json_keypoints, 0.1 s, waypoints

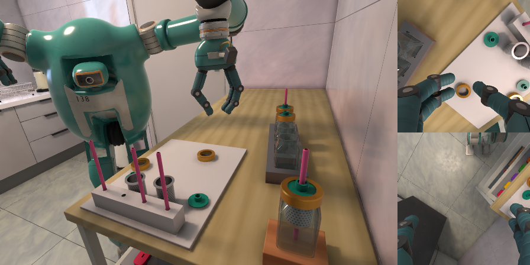R 395 -193 302, 0 0 -100, 0 100 0, 126, tips 0 -75 146, 12 74 147, -12 74 147. L 524 332 200, 0 1 -100, 3 -100 -1, 25, tips 0 22 145, 12 -20 146, -12 -20 146. Base. Camera 981 178 337, -90 20 -38, 25 96 -8
{"right": {"points": [394.9, -193.2, 422.2, 394.8, -266.3, 302.2, 394.9, -120.2, 302.1], "thumb": [0.0, -74.9, 145.6], "index": [11.5, 73.6, 146.7], "middle": [-11.5, 73.6, 146.7]}, "left": {"points": [523.8, 331.2, 319.9, 524.3, 309.6, 199.8, 523.0, 354.3, 200.1], "thumb": [0.0, 21.5, 145.3], "index": [11.5, -20.3, 146.2], "middle": [-11.5, -20.4, 146.3]}, "base": [0.0, 0.0, 0.000]}

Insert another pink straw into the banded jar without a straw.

{"right": {"points": [394.8, -193.5, 422.6, 394.8, -266.4, 302.6, 394.8, -120.3, 302.7]}, "left": {"points": [555.7, 249.3, 325.8, 562.8, 227.3, 205.8, 548.9, 271.0, 205.7], "thumb": [0.0, 22.1, 145.4], "index": [11.5, -20.8, 146.2], "middle": [-11.5, -20.9, 146.3]}}
